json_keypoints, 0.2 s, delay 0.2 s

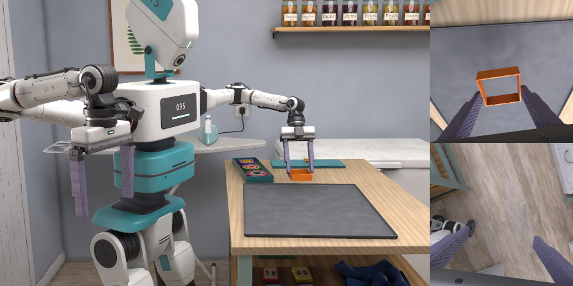R 308 -522 1096, 0 0 -100, 0 -100 0, 128. L 416 396 957, 25 -38 -89, 85 53 1, 76. Base. Camera 975 -1213 1418, -49 85 -21, 87 50 -1
{"right": {"points": [307.6, -522.5, 1216.1, 307.6, -448.4, 1096.2, 307.6, -596.4, 1096.0]}, "left": {"points": [386.7, 441.8, 1064.4, 457.0, 421.8, 957.7, 375.4, 370.6, 957.0]}, "base": [0.0, 0.0, 0.000]}

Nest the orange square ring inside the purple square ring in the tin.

{"right": {"points": [307.6, -522.4, 1216.1, 307.6, -448.4, 1096.1, 307.6, -596.4, 1096.1]}, "left": {"points": [293.0, 513.0, 1063.5, 361.6, 493.1, 956.6, 284.5, 442.0, 956.6]}, "base": [-0.2, 0.0, 0.000]}
